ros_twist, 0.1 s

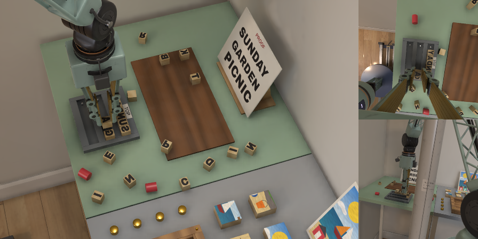R 527 386 72, 0 -1 -100, 100 -5 0, 23. Camera 397 -495 1274, 20 55 -81, 94 -33 1

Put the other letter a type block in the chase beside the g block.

twist: {linear: {x: -0.004, y: 0.004, z: 0.003}, angular: {x: 0.03, y: 0.02, z: 0.06}}
gripper: {position: 0.012}
